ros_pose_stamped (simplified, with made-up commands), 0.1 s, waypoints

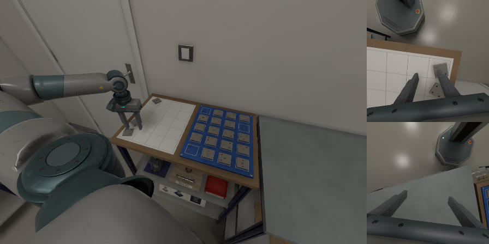R 519 -343 252, 0 0 -100, 0 100 0, 128. L 293 589 55, 1 0 -100, -65 76 -1, 58. Base. Head 44 44. Camera 112 58 579, 52 49 -70, 69 -72 0
right_pose: {position: {x: 0.5186, y: -0.3433, z: 0.2515}, orientation: {x: 0.000, y: -1.000, z: 0.000, w: 0.001}}
right_gripper: {position: 0.1280}
left_pose: {position: {x: 0.2929, y: 0.5886, z: 0.0553}, orientation: {x: -0.349, y: 0.937, z: -0.003, w: 0.003}}
left_gripper: {position: 0.0578}
base: {forward: 0.0000, left: 0.0000, turn_left: 0.000}
head: {pan: 0.763, tilt: 0.775}

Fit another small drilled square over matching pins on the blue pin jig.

right_pose: {position: {x: 0.5188, y: -0.3438, z: 0.2514}, orientation: {x: 0.000, y: -1.000, z: 0.000, w: 0.001}}
left_pose: {position: {x: 0.2667, y: 0.6283, z: 0.0420}, orientation: {x: -0.365, y: 0.931, z: 0.001, w: 0.001}}
base: {forward: 0.0001, left: -0.0003, turn_left: 0.000}
head: {pan: 0.758, tilt: 0.774}
